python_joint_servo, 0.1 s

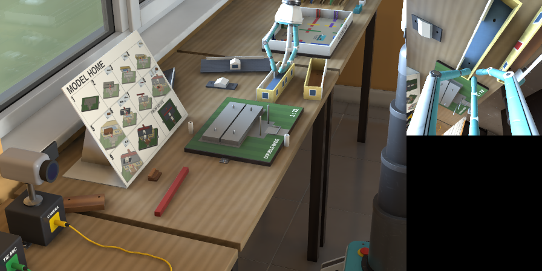R joints 18 71 -41 106 -102 62 31, 405 -290 888, 11 28 -95, -99 14 -7, 13, tips 0 -16 198, 10 6 197, -10 6 197. Torso joints 499. Base. Camera 71 1658 1750, 26 -84 -48, -96 -27 -4
arm.servo_j([0.311, 1.243, -0.709, 1.847, -1.775, 1.086, 0.544])
arm.gripper.move(0.013)
arm.move_thumb(0.000, -0.016, 0.198)
arm.move_index(0.010, 0.006, 0.197)
arm.move_middle(-0.010, 0.006, 0.197)
torso.move(0.499)
base.move(0.000, 0.000, 0.000)

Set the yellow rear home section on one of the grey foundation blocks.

arm.servo_j([0.286, 1.279, -0.700, 1.734, -1.636, 1.098, 0.377])
arm.gripper.move(0.025)
arm.move_thumb(0.000, -0.019, 0.200)
arm.move_index(0.016, 0.009, 0.199)
arm.move_middle(-0.016, 0.010, 0.199)
